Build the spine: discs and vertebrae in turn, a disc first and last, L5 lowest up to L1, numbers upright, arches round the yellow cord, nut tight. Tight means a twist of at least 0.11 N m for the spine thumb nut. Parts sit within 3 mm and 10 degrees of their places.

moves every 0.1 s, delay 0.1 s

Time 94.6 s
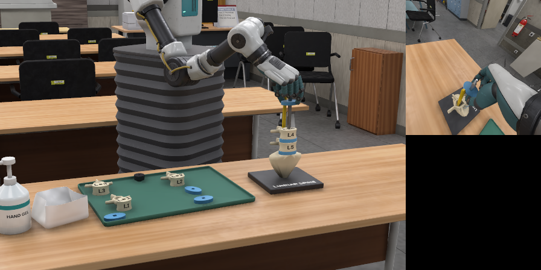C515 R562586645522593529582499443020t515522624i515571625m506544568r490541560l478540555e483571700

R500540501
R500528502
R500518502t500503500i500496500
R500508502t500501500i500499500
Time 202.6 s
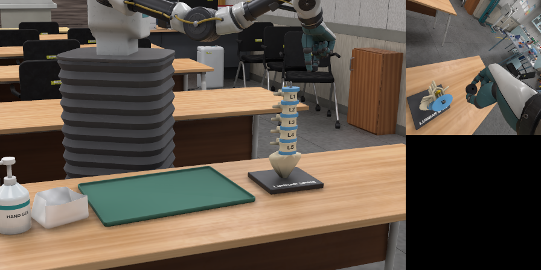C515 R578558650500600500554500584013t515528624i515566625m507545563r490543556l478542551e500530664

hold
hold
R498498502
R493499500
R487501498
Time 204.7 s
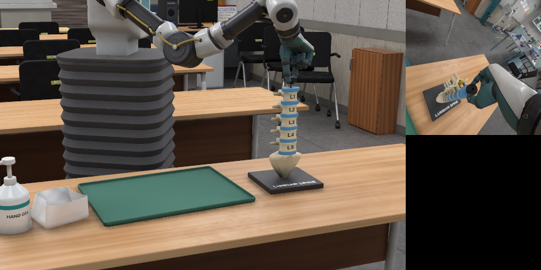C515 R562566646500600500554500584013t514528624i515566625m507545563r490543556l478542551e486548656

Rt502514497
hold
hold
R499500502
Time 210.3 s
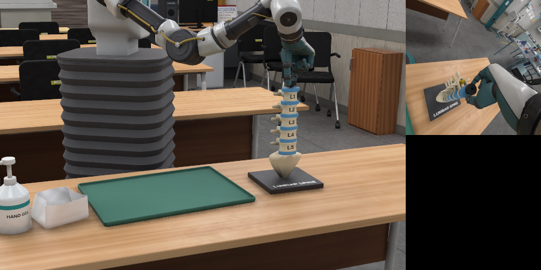C515 R563568646500600500547500588016t515524624i515568626m507543574r490540566l479539560e488546657

R499498501499540500500t501510498i502492498m500500497
R499498501500556500500i501491498m500500497r500500497l501500497
R498498502500562499500t501511498i501489498m500500497r500500497
R499498502500564499500t502512498i501487497m500500497r500500497l501501497
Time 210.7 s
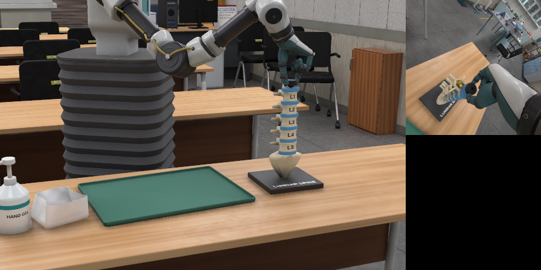C515 R562568645500600500589501546013t515527624i516567625m507543570r490540563l479539557e479558658

R499498502500564499500t502513497i502486496m500500497r500500497
R500498502500563500500t502512497m500500497r500500497l500500498
R500498502500563500500i501488497m500500497l500500498
R500498502500563500500t502511497i501489497m500500497r500501497l500500498
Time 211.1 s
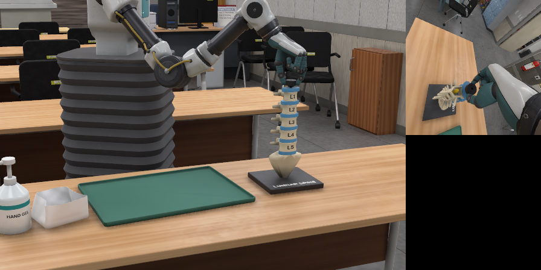C515 R562568646500600501594500467013t514527624i516566625m507544566r490540559l479540554e480567675

R499498502499565500500t503512497m500500497l500501498
R500498502499566501500m500501498
R500498502499566501500r499501499l500501499
R500498502500566501500
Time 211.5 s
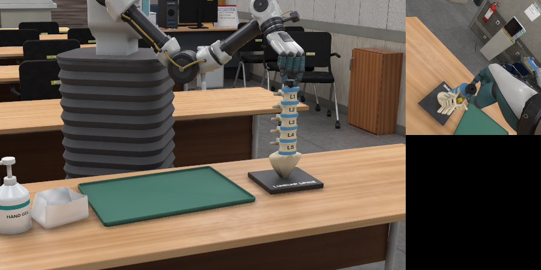C515 R562568646501600501539500408014t515527624i515566625m507544563r490541557l479541552e488562690

R500498502500566501500
R500497502499553501500m500501499r500501499l500501499
R500497501499532501500
hold
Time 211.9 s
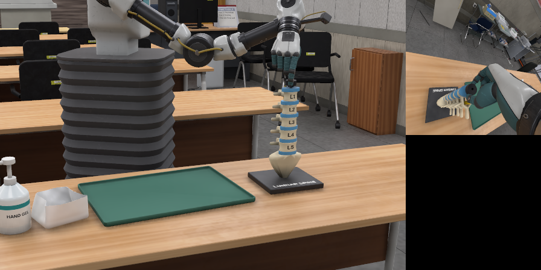C515 R562568646500600499473499404014t514527624i515566625m507545563r490542556l478542551e498550692

hold
hold
R500497502500498500500t503509498i501492498r500501500
R500498502500494500500t501503499i500497499r500501500
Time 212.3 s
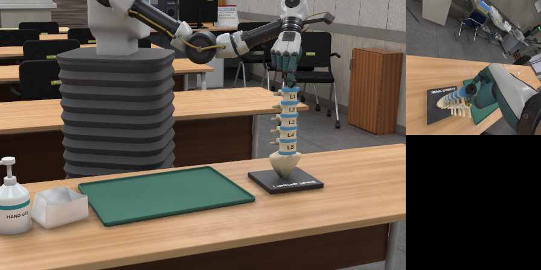C515 R562568646501600499471499404014t514526624i515566625m507545562r490542556l478542551e498550692

R500498503501475501500t500499500i500501500r500499500
R500498502501454501500t500497500i500503500r500499500
R499498502500439501500t500495500i501504500
R498498502499435500500
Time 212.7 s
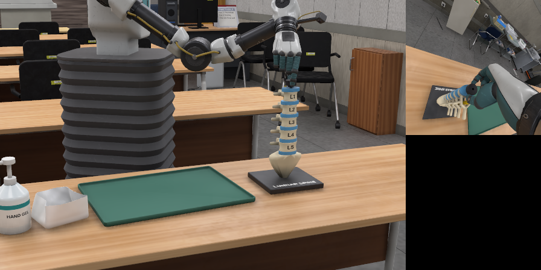C515 R563568646500600501518501402019t514524624i515570625m507545562r490542556l478542551e492559692

R498498501499435500500i500502500m500499504r500500503l500499503
R499498501500434500500t501499500m500499506r500499503
R499498501500435500500i499501500m500500506r500499507l501498506
R499498501500436500500m499500506l500499503
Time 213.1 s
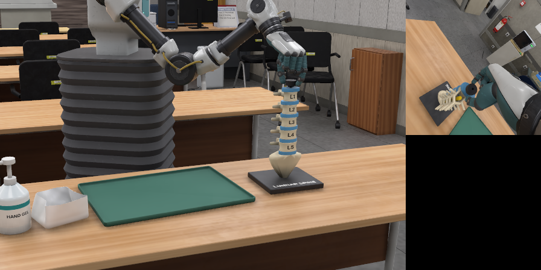C515 R562568646500600500585500447022t515521624i515572625m507544568r490541560l478540554e482567681

R499498501500438500500i500501500m499499505l500500503
R499498502501438500500m500499504r500500502l500500502
R499497502501437501500m500500502r500500502
R499498501501436501500t500501500i500498500m500500502r500499502l501499502
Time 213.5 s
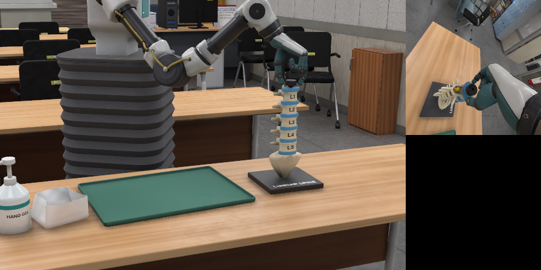C515 R562568646500600499597500524022t515521624i515573625m506544573r490541565l478540558e478562662

R499498500501436500500t500504500i500496500m500500501r500500501
R499498500501437500500t500502500i500498500r500500501
R499497501501453500500t500504500i500496500
R499497502501474500500t500503500i500496500
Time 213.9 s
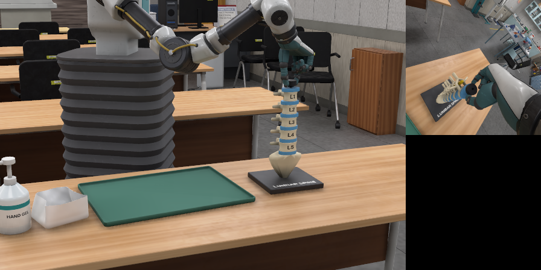C515 R563568646500600500553500585018t515524624i515570625m506543574r490540566l479539559e487548657

Rt500503500i500495500
Rt500501500i500499500
R499497501500515500500t501506499i501495499m500500499r500500498l500500499
R499498501499536500500t501511497i501490497m500500497r500500497l500500497
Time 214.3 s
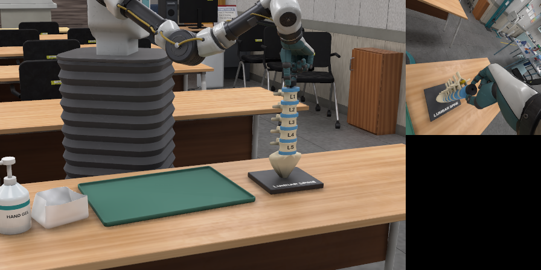C515 R562568646500600500550500587015t515525624i516567625m506543574r490540566l479539559e487547657

R499498501499554500500t501513497i501488497r500500497l501500497
R498498502500562500500t501514497i501487497m500500497r500500497
R499498502500564499500i502487496m500500497r500500497l501501498
R499498502500564499500m500500497r500500497l500501498
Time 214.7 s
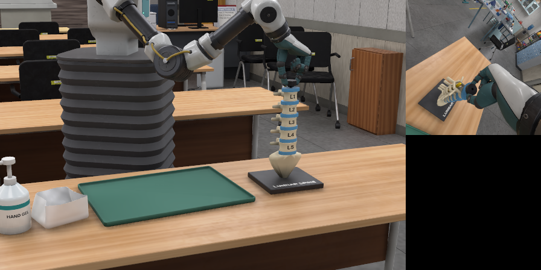C515 R562568646500600500595500531012t514527624i515566625m506544570r490540562l479539556e478561661

R500498502500564499500t502511497i501488496m500500497r500500497l500500498
R499498502500563500500i501489497m500500497r500500497l500500498
R499498502500564500500t503512497i502488497m500500497l500501498
R499498502500564501500t503513497i502487497m500500497r500501498l500501498
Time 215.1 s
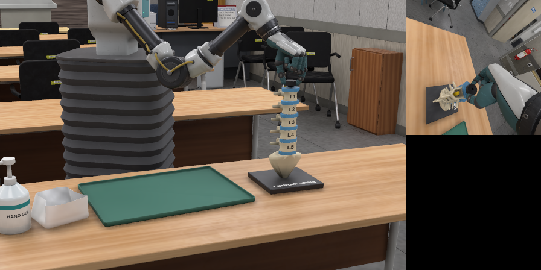C515 R562568646501600501588500452013t514527624i516566625m507544566r490540558l479540553e481567679

R499498502499566501500
R500498502499566501500t502512497m500501498l500501499
R500498502499566501500i501488496r499501499
R500498502500566501500t501510498i501489497m500501499l500501499
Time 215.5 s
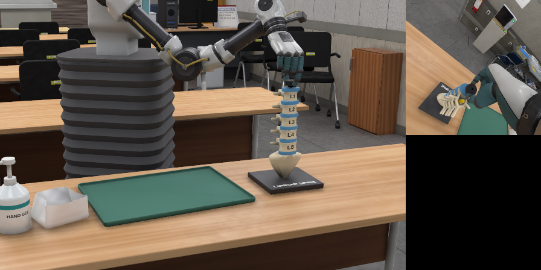C515 R562568646501600500523500403013t515527624i515566625m507544563r490541557l478541551e490560692

R499497502500557501500r499501499
R499497502500536501500r500501499
hold
hold
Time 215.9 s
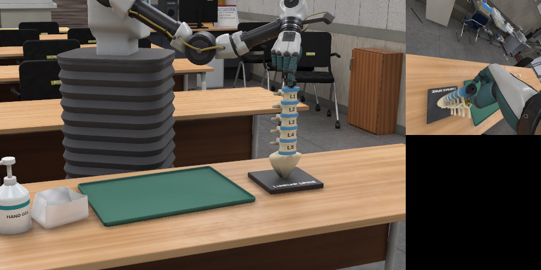C515 R562568646500600500471500404013t515527624i515566625m507545563r490542556l478542551e498550692

R499497502500500500500t502509498i502490498r500501500
Rt501508498i501492498
Rt500503499i500496499
R499498502500497500500t500499500i499500500r500499500
R499498501500479500500t500497500i500502500
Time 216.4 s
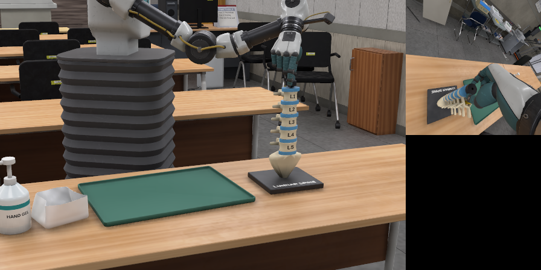C515 R562568646500600500471500404014t515527624i515567625m507545563r490543556l478542551e498550692

R499499501500457500500t500495500i500504500
R499499501500441500500t500495500i501505500m500499504r500499503l500499503
R498498501499436500500m500499506r500499504
R498498501499435500500i500501500m500500506r500499507l501498506
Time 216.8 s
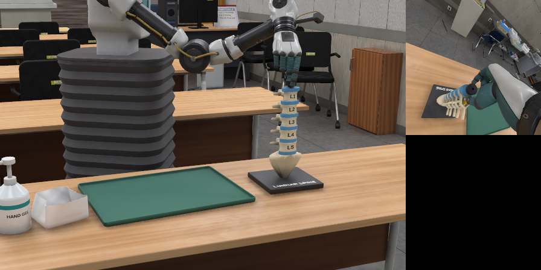C515 R563568646500600501525501403021t515522624i515572626m507544565r490541558l478541552e489561691

R499498501499435500500m500500506l500499503
R499498501500436500500m500500505r500499504l500500503
R499498501500437500500r500500502l500500502
R499498501500438500500r500500502
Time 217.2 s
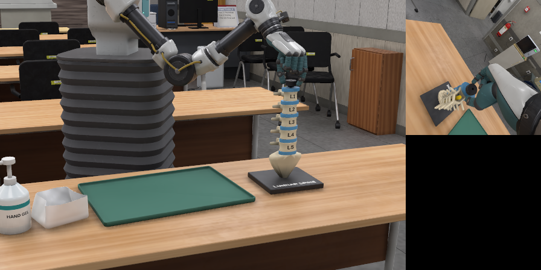C515 R562568646500600500588500453022t515521624i515573626m507544573r490540564l478540557e480567677

R499498501500438500500m500500501
R499498501501437500500r500500501l501500501
R499498501501436501500t500501500i500498500l501499502
R499499501501436501500t500503500i500496500l501499501
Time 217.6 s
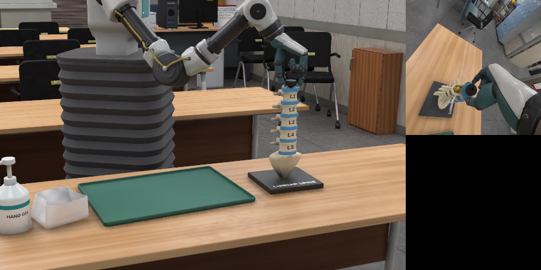C515 R562568646500600499595500531022t515521624i515573626m507544574r490540566l479540559e478560660

R499498501501437500500t501508499i501492499m500500498r500500498l500500498
R499497501501450500500t500504500i500494500m500500501r499500500l500500501
R499497501501471500500t500503500r500500501l500500501
R499497501500489500500i500497499m500500501r500500501l500500501
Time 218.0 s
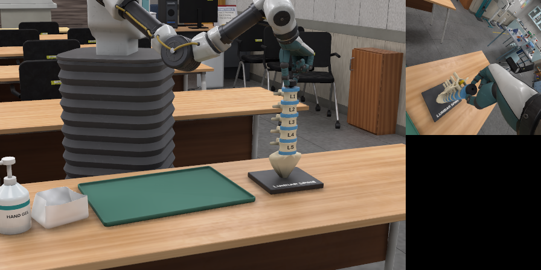C515 R563568646500600500551500586015t516525624i515567626m507544573r490540565l479539559e488547657

R498498501500497500500t500509498i501492497m500500497r500500497l500500498
R498498501500510500500t500513496i502487496l501500497
R499498501500531500500m500500497r500500497
R499498501499551500500t501513497i502487497m500500497r500500497l501501497
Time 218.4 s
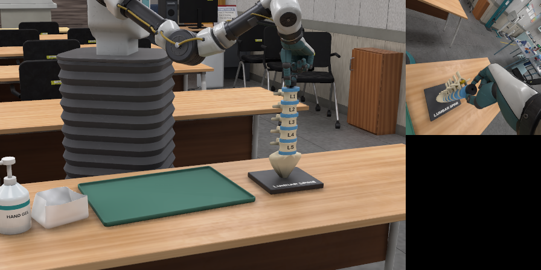C515 R563568646500600500553500585013t515526624i515566625m507544571r490540563l479539557e485550657

R499497501499561499500m500500497
R499497502500564499500m500500497r500500497l500500498
R499498502500565499500m500500497r500500497l500500498
R499498502500564500500
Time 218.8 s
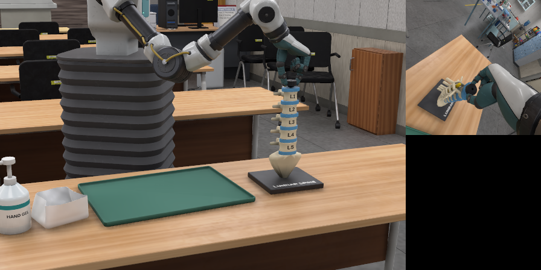C515 R562568646500600500597500525013t515527624i516566625m507544568r490540560l479540554e477563664

R499498502500563500500t502511497m500500497r500501497l500501498
R499498502500564500500
R499498502500564500500i502488497m500501497l500501498
R499498502500565501500i501488497r500501499
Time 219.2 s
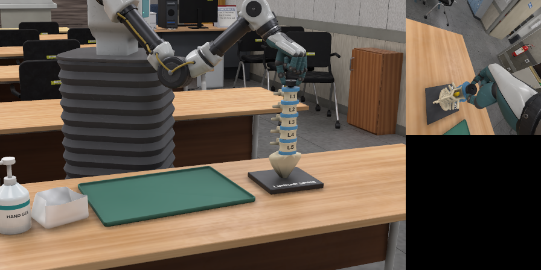C515 R562568646501600501585500447013t515527624i516566625m507544564r490541557l478541552e482567683

R499498502500566501500l500501499
R500498502499567502500r499502499
R500498502499566501500
R499497502499560501500
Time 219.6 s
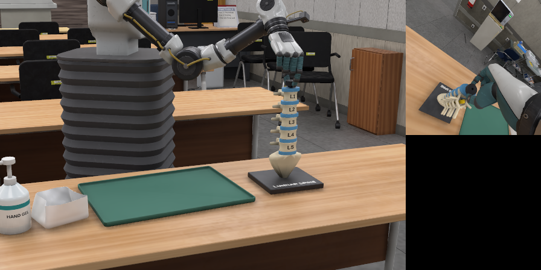C515 R562568646501600500516500401013t515527624i515566625m507545563r490542556l478542551e493557692

R499497502500540500500
R499497502500519501500t502510498i502489497
hold
Rt502509498
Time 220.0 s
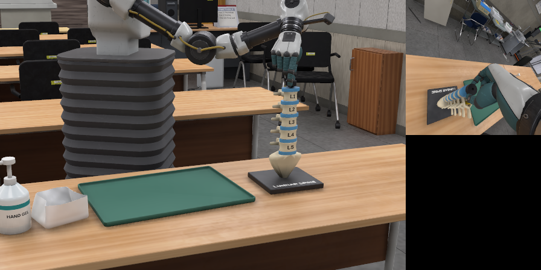C515 R562568646500600500471500404014t515527624i515566625m507545563r490543556l478542551e498549692

hold
hold
R499498502500499500500t501507499i501492498
R499498502500494500500t500502500i500498500
R499498502500475500500t500499500i500501500
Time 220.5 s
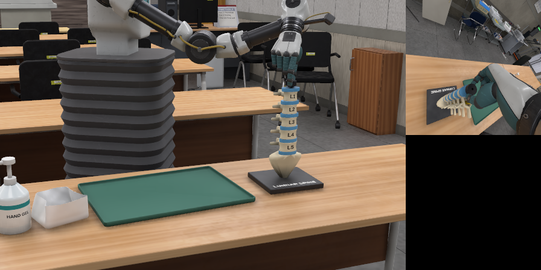C515 R562568646500600500472500404014t515527624i515566625m507545563r490543556l478542551e498550692

R499498501501454500500t500496500i500503500
R498499501500439500500t500495500i500504500
R498498500500436500500
R499498500499435500500t500498500i500503500m500499502r500499502l500499501
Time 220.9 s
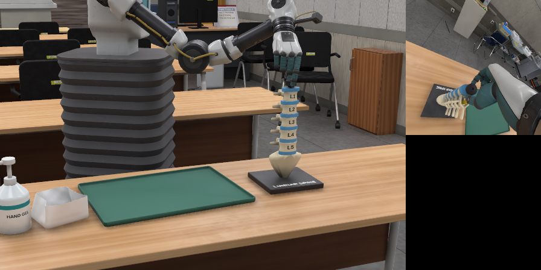C515 R562568646500600501529501404020t515523624i515571626m507545563r490543556l478542551e489562691

R500498500500436500500m500499506r500499504l500498504
R499498501500436500500m500498507l501497504
R499498502500437500500m499499507r500499506l501499505
R499498502500437500500t500499500m499500505
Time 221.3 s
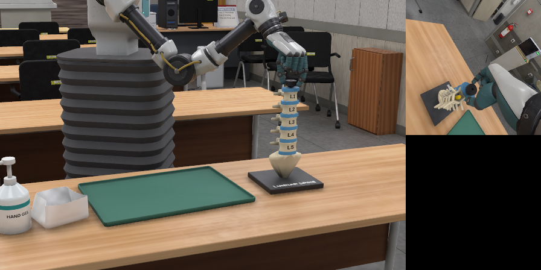C515 R562568646499600500590500456021t515521624i515573626m507543569r490542560l478539555e480567676

R499499502500438500500m500501504r500499505l501500503
R499498501501437500500r500500502l500500502
R498498500501436500500t500501500i500498499r500500502l500500502
R499498500501436501500t500504500i500494499l500500501
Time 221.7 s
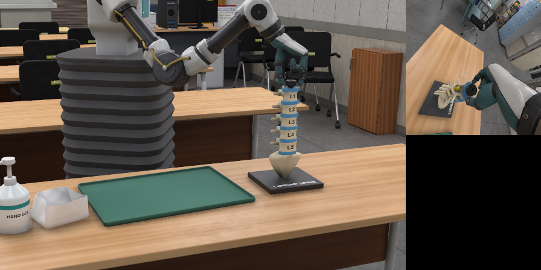C515 R562568646500600499594501535022t515521624i515573626m507543574r490541565l478539558e479559659

R499498500501438501500t500502500i500497500
R499497501501453500500t500504500i500496500
R499497502501474500500t500504500i500496500
R498498501
